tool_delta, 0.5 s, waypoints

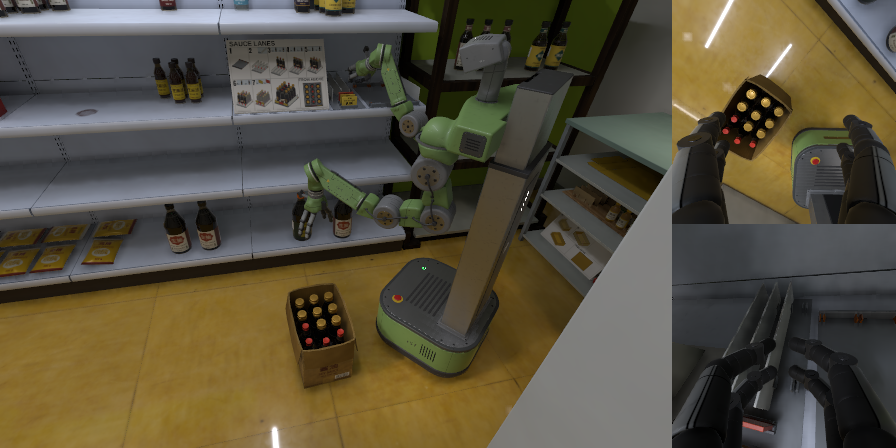R 100 479 1797, -42 56 72, 90 14 41, 13, tips 18 -16 147, 18 13 147, -18 13 146, -18 -16 146. L -57 903 1180, 0 100 0, 63 0 78, 126, tips 19 74 147, 18 -74 147, -18 -74 147, -18 74 147. Base. Camera 1489, 2 60 80, 100 -3 0

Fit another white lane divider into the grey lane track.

R502471512503500500499t500499500i500500500m500500500r500499500 L500500500500500500500t500501500i500500500m500500500r500500500 B500500500
